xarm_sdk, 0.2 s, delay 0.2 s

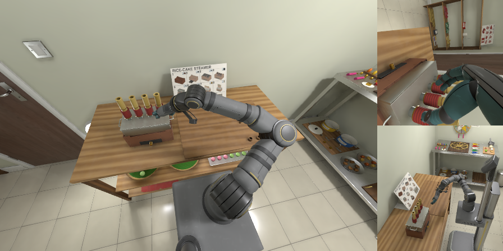R 427 168 287, 60 4 -80, -6 100 1, 50, tips 13 8 105, 20 71 106, 6 70 105. Base. Camera 13 143 711, 61 -13 -79, -20 -98 0
arm.set_servo_cartesian([427.5, 168.5, 286.9, 179.5, 36.7, -176.9])
arm.set_gripper_position(532)
arm.move_thumb(12.7, 7.5, 104.6)
arm.move_index(20.4, 70.9, 105.8)
arm.move_middle(5.8, 70.2, 105.3)
base.move(0.0, 0.0, 0.0)

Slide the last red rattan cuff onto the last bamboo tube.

arm.set_servo_cartesian([423.9, 126.3, 293.4, 180.0, 35.3, -177.7])
arm.move_thumb(12.5, 7.9, 104.6)
arm.move_index(20.4, 71.5, 105.9)
arm.move_middle(5.8, 70.4, 105.3)
base.move(0.0, -0.1, 0.0)
